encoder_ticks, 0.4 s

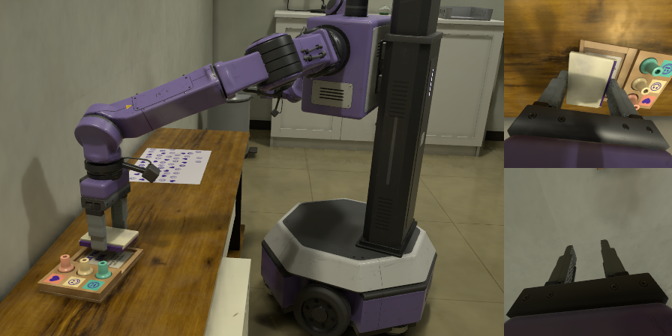R joints 124 51 3 120 -88 77 -38, 533 -257 144, 89 45 0, -45 89 -1, 44. L joints 62 101 91 68 -51 -81 -1, 280 744 46, 0 0 -100, -21 98 0, 67. Torso joints 374. Base. Camera -344 1401 502, 42 -84 -34, -89 -45 3
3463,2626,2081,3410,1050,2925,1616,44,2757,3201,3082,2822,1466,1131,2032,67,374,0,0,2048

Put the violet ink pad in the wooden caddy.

3462,2626,2081,3410,1050,2926,1616,44,2751,3161,3038,2739,1492,1169,1983,61,375,0,0,2048
